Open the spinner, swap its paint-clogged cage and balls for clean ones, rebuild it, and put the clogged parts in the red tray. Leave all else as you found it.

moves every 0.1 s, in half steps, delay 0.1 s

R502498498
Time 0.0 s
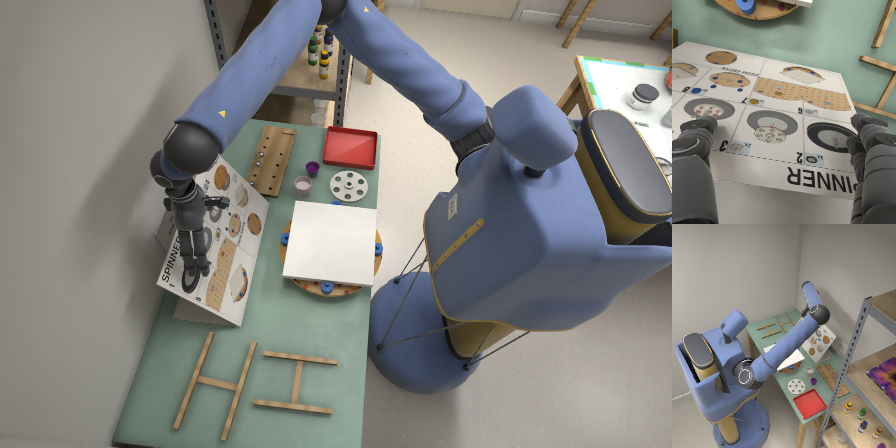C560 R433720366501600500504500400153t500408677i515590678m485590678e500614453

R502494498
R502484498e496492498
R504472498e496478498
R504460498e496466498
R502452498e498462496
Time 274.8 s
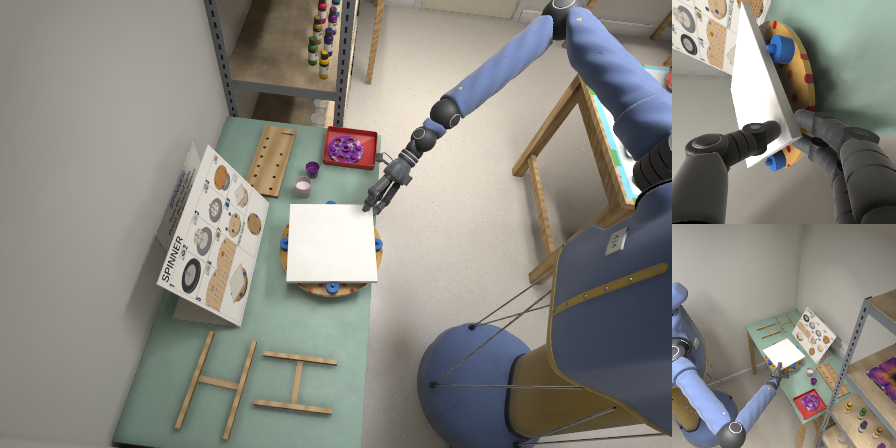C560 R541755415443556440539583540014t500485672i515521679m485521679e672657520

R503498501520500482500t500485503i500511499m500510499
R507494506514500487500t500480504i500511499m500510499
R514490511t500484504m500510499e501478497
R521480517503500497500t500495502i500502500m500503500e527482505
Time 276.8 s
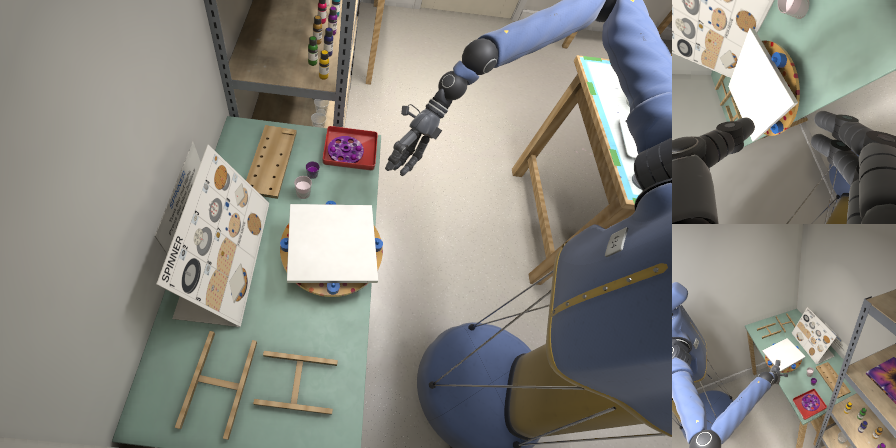C560 R559726435451571449549571551070t500453676i515545678m485545678e699642521

hold
hold
hold
hold
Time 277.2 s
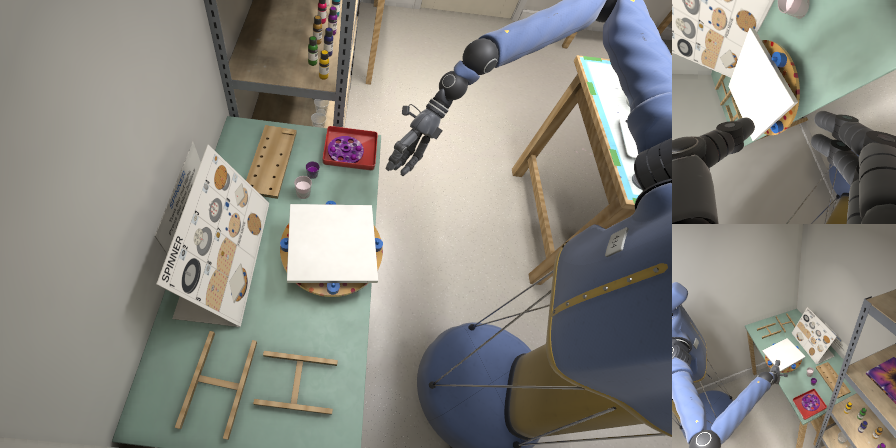C560 R559726435451571449549571551070t500453676i515545678m485545678e700643521

hold
hold
hold
hold
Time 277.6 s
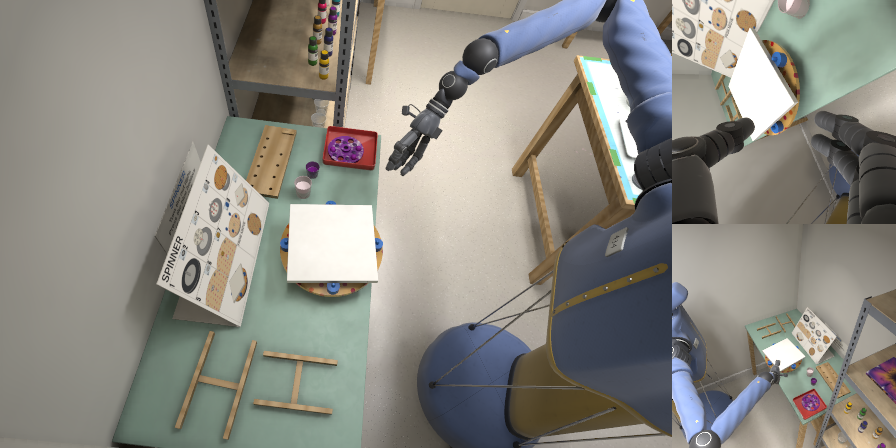C560 R559726435451571449549571551070t500453676i515545678m485545678e700642521

done
